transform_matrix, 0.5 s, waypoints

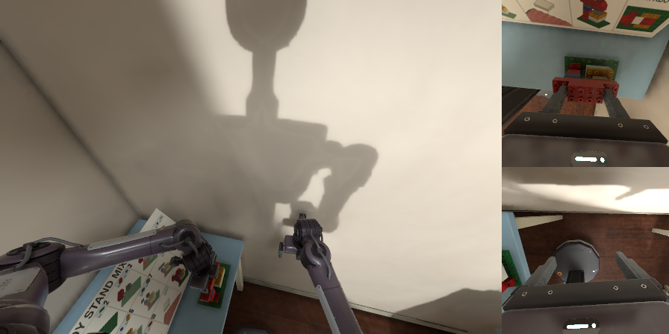R 421 -139 147, 0 0 -100, 0 -100 0, 110. L 314 183 135, 0 0 -100, 100 -8 0, 68. Base. Camera 138 10 871, 73 8 -68, 10 -99 0
right matrix: 1.000 0.000 -0.002 0.421 0.000 -1.000 -0.001 -0.139 -0.002 0.001 -1.000 0.147; gripper: 0.110
left matrix: 0.081 0.997 0.002 0.314 0.997 -0.081 -0.003 0.183 -0.003 0.003 -1.000 0.135; gripper: 0.068
base: 0.000 0.000 0.000

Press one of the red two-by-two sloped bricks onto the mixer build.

right matrix: 1.000 0.000 -0.002 0.421 0.000 -1.000 0.000 -0.139 -0.002 0.000 -1.000 0.148
left matrix: 0.073 0.997 0.002 0.312 0.997 -0.073 -0.002 0.183 -0.002 0.002 -1.000 0.151; gripper: 0.081
